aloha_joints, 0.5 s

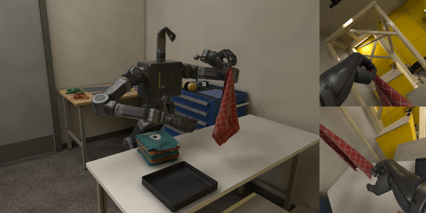R joints 46 63 -59 107 131 -26 10, 446 -124 1030, -19 92 -34, 98 21 0, 31, tips 15 24 125, 21 70 126, 4 70 125, -13 70 122, -28 73 109. L joints 87 34 -57 124 17 -83 63, 514 70 1331, 81 -14 -57, -56 10 -82, 0, tips 16 -46 121, 21 -54 124, 4 -55 125, -12 -51 121, -28 -53 109. Torso joints 344. Base. Camera 1322 -999 1482, -77 57 -29, 60 80 2
[1.515, 0.594, -1.002, 2.169, 0.292, -1.445, 1.107, 0.00, 0.016, -0.046, 0.121, 0.021, -0.054, 0.124, 0.004, -0.055, 0.125, -0.012, -0.051, 0.121, -0.028, -0.053, 0.109, 0.795, 1.091, -1.036, 1.861, 2.293, -0.450, 0.183, 0.32, 0.015, 0.024, 0.125, 0.021, 0.070, 0.126, 0.004, 0.070, 0.125, -0.013, 0.070, 0.122, -0.028, 0.073, 0.109, 0.344, 0.000, 0.000, 0.000]

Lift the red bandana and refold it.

[1.515, 0.594, -1.002, 2.169, 0.292, -1.445, 1.107, 0.00, 0.017, -0.055, 0.117, 0.020, -0.046, 0.121, 0.004, -0.052, 0.123, -0.012, -0.051, 0.121, -0.028, -0.053, 0.109, 0.811, 1.069, -1.070, 1.879, 2.254, -0.386, 0.238, 0.32, 0.015, 0.024, 0.125, 0.021, 0.070, 0.126, 0.004, 0.070, 0.125, -0.013, 0.070, 0.122, -0.028, 0.072, 0.109, 0.344, 0.000, 0.000, 0.000]
